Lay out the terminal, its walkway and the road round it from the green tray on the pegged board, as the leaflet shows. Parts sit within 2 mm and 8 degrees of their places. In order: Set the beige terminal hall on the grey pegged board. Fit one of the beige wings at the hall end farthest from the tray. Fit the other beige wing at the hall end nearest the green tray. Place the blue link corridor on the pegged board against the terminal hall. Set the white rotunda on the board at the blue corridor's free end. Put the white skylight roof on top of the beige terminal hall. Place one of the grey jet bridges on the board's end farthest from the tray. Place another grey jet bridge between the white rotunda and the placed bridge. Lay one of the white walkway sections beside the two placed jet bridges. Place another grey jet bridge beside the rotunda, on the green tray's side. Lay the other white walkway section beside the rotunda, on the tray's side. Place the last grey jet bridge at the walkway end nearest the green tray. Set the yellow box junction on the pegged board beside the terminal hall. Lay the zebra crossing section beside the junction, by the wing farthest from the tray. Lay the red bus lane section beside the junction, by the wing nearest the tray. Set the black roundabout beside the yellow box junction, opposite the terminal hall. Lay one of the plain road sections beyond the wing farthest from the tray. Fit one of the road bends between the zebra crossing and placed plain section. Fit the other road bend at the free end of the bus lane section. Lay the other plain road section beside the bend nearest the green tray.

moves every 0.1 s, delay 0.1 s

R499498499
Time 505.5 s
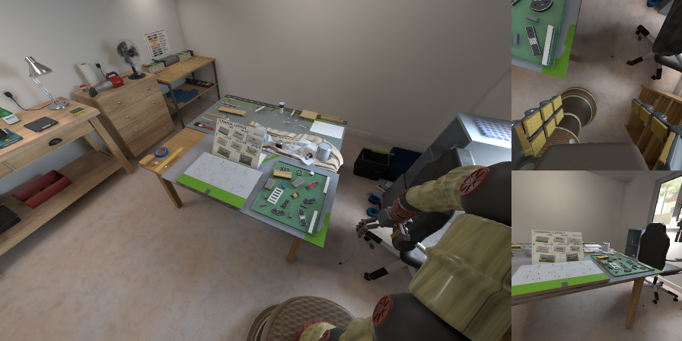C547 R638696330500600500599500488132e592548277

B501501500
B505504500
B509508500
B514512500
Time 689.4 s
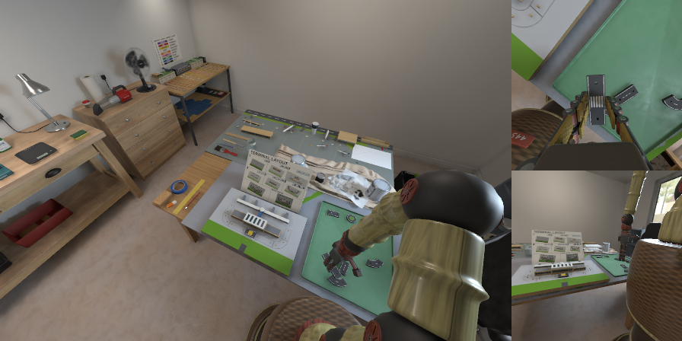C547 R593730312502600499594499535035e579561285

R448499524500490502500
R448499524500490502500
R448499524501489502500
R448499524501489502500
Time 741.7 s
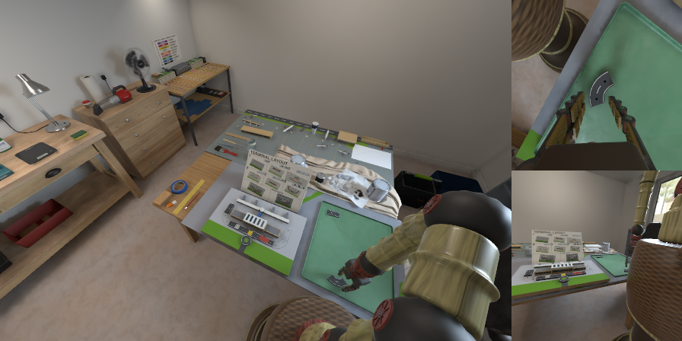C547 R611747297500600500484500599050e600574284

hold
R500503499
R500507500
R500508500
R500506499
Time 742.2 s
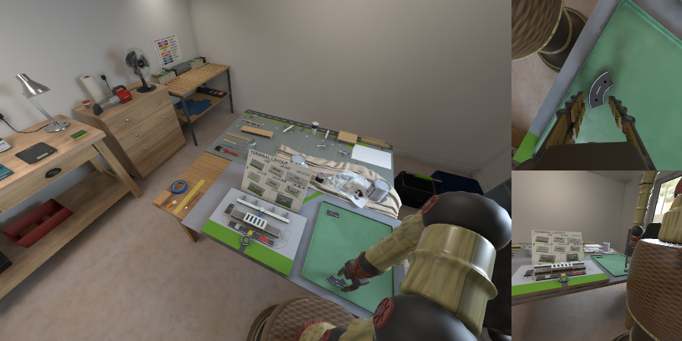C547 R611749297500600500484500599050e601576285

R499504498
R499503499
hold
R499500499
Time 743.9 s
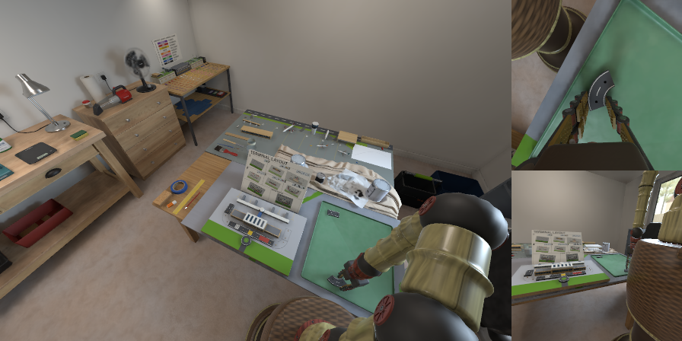C547 R611749297499600500484500599036e601577285

R483457507500503500500
R471463514500506500500
R461474519500508501500
R455487523500508501500
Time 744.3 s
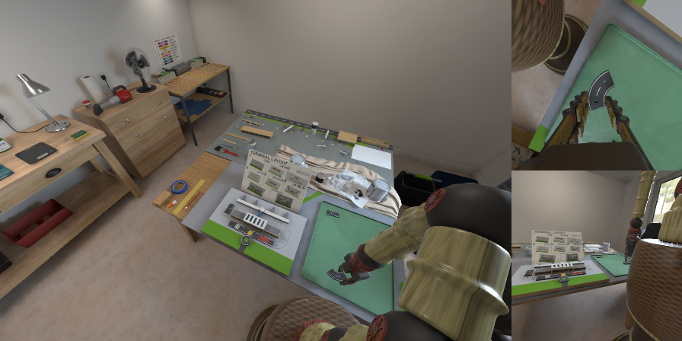C547 R605733301501600500489500599036e589562280

R453495525500509501500
R451499524500509501500
R450498524500509502500
R450498524501509502500
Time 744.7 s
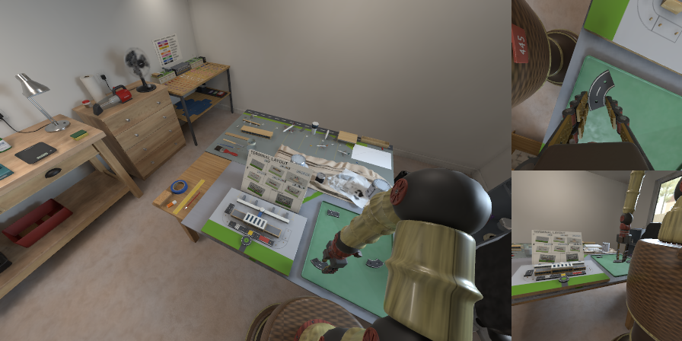C547 R586730311502600499502501600036e575560285

R451499524501509502500
R452499524501509501500
R452499525500509501500
R451499525500509502500
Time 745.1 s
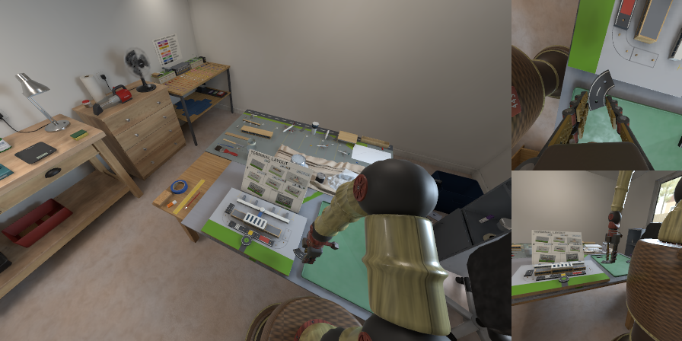C547 R565730322501600500515500599036e561560291

R451499525500509502500
R452499524501509502500
R452499524501509501500
R452498524500509501500
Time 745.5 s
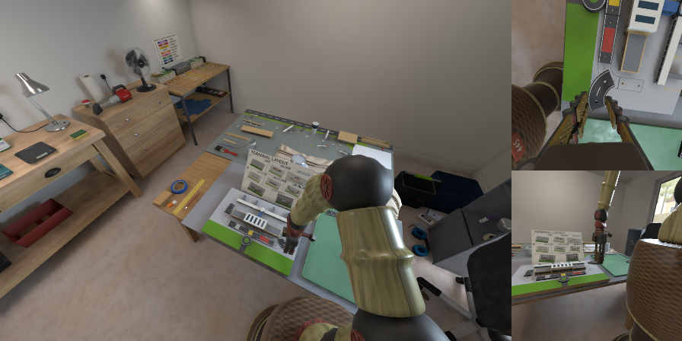C547 R545730332501600500528500596036e549562295

R452498525500509502500
R452499525500509502500
R452499525500509501500
R452499525500509501500
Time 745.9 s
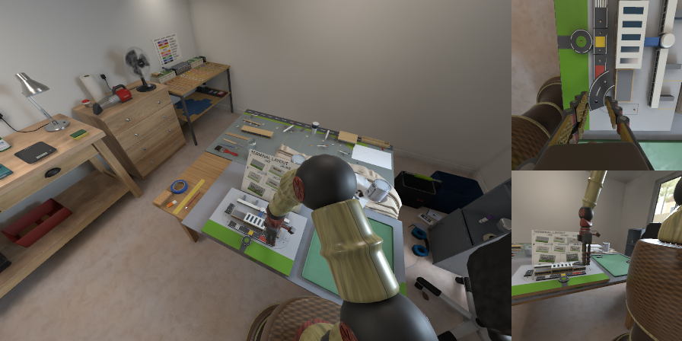C547 R525730343501600500541500591036e537566299

R452498525501509501500
R452498524501509501500
R452498524501509501500
R452499524500509501500
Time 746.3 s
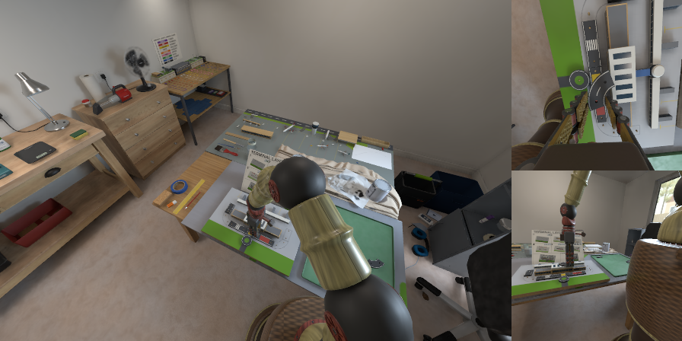C547 R504730354501600500553500585036e526571303

R452498525500509501500
R453498525500509501500
R453499525501509501500
R454503524501508501500
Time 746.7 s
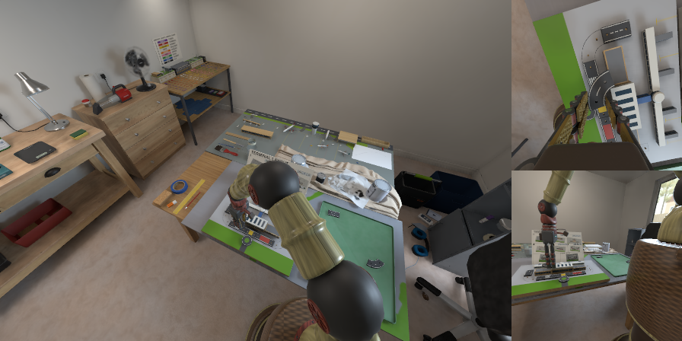C547 R484730364501600499564500577036e516578307

R457509522501506501500
R467518516501504502500
R479525510
R491525504
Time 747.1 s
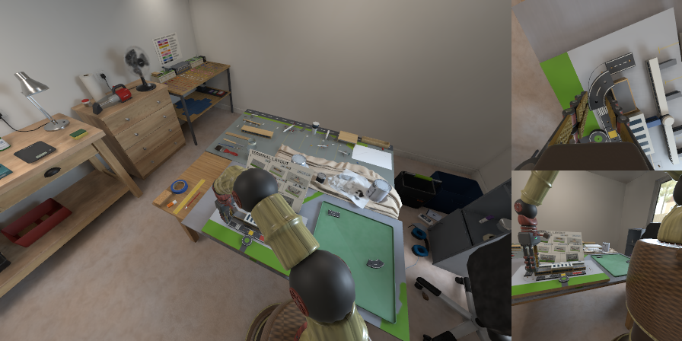C547 R467734374501600499571500571036e507589312

R498520501501500501500
R502510499
hold
Re500511499
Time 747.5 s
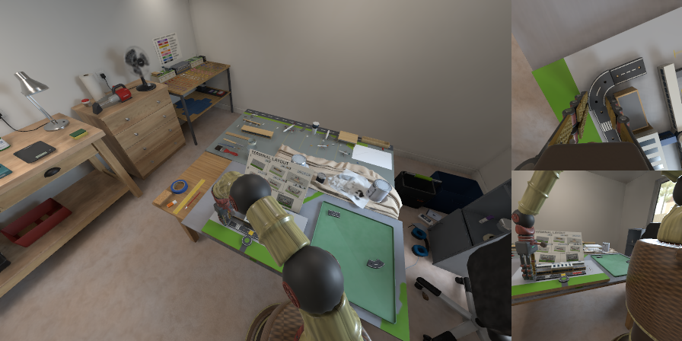C547 R464744375500600500571501570036e504597314

hold
hold
R501499499
hold
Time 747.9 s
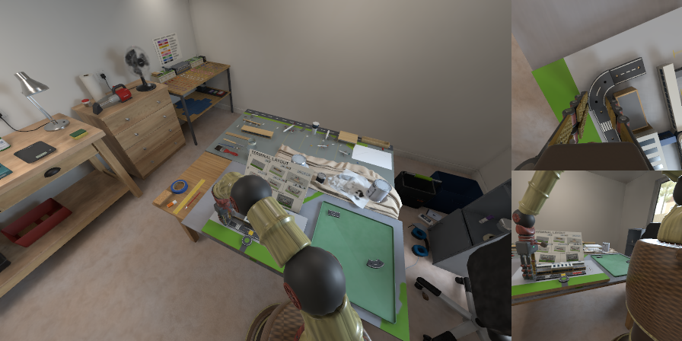C547 R464743375499600500571500570036e505597314

hold
hold
R502497498
hold
hold
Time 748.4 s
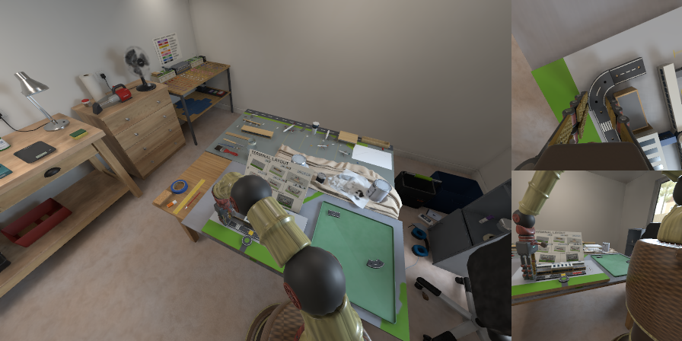C547 R464743375499600500571500570036e505597314

hold
R501499499
R502499499
R502499499501500500500
hold
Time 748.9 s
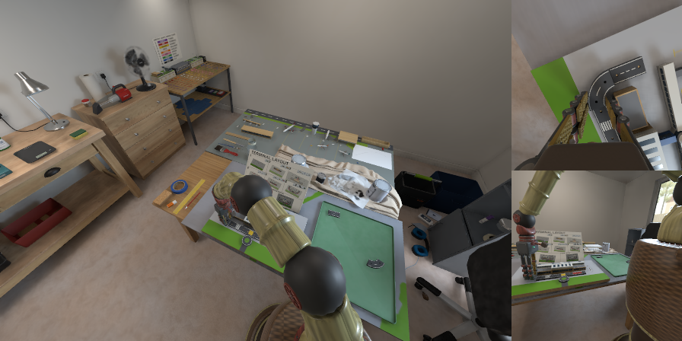C547 R465744375499600500571500570036e505597314

R501500499
R501501499
R501502499
R500501499
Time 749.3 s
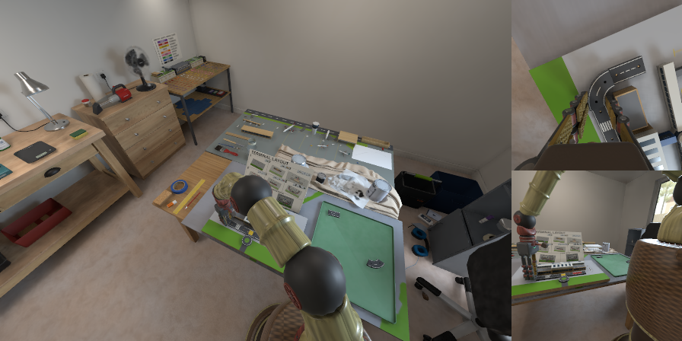C547 R465744375500600501571500570036e505597314

R501501499
R501501499
R501502499
R501502499
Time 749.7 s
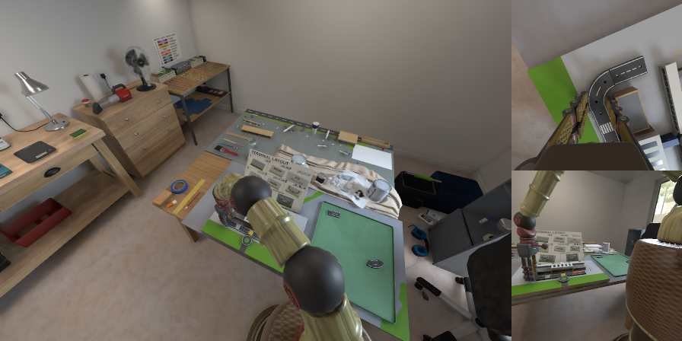C547 R465746375500600501571500570036e505598314

R501501499
hold
hold
R501499499500501500510
R501499499500500500503
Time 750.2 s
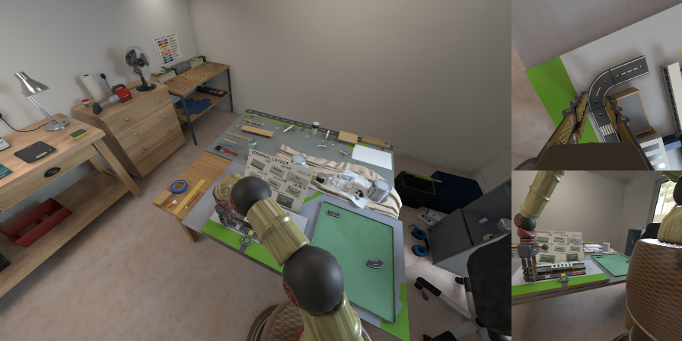C547 R465747375499600501571500570036e504599314

R501499499500500500500
hold
hold
hold
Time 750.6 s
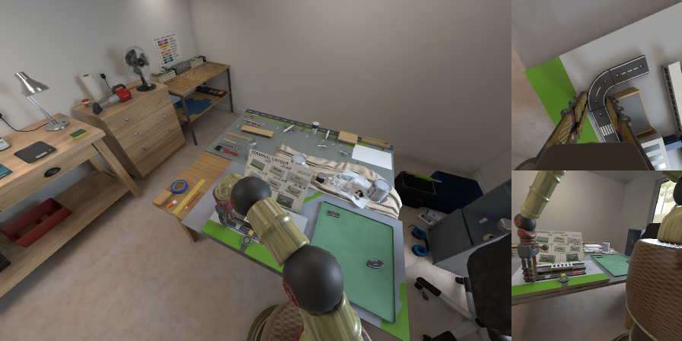C547 R465747375499600500571500570040e504600315

hold
hold
R501490499
R501481499
R503470498
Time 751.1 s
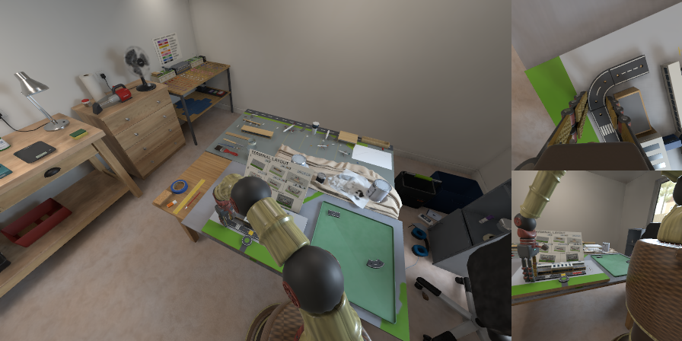C547 R465746375499600500571500570040e505599314

R509466496500500500511
R522467493500499500500
R536475489
R547485485500498500500
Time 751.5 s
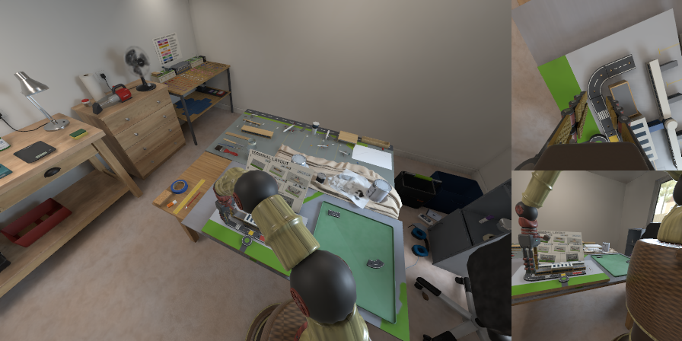C547 R469734374499600501571500571040e509588310

R551493484500497500500
R553498483499497499500
R553498484499497499500
R554498484500497499500
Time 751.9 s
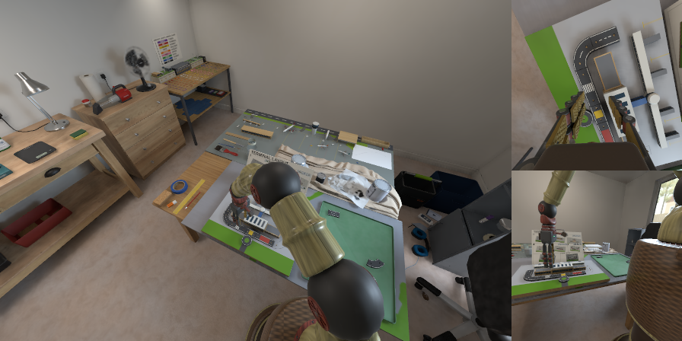C547 R489730368499600501568500573051e520578308

R554498483500497499500
R554498483500497499500
R553499483500497499500
R553499483499498499500
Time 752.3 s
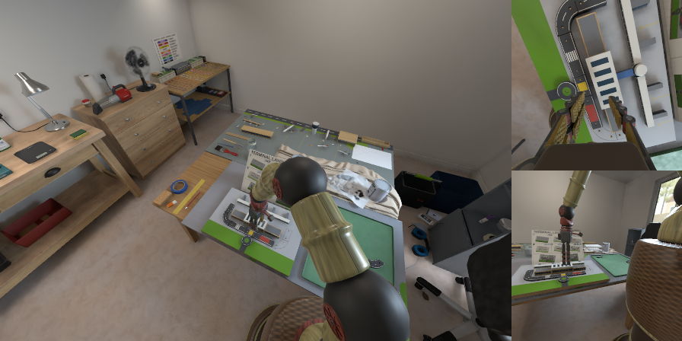C547 R512730361499600501565500576051e532573305

R553499484499497499500
R554498484500497499500
R554499483500497499500
R553498483500497499500
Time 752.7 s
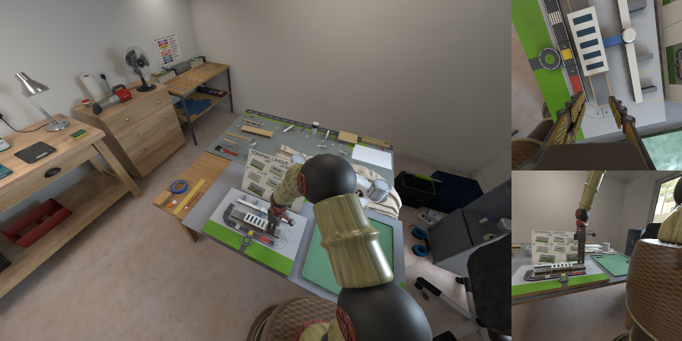C547 R534730354499600500561500579051e544569303

R553498484500497499500
R553499484500497499500
R554499484500497499500
R554499484500497499500
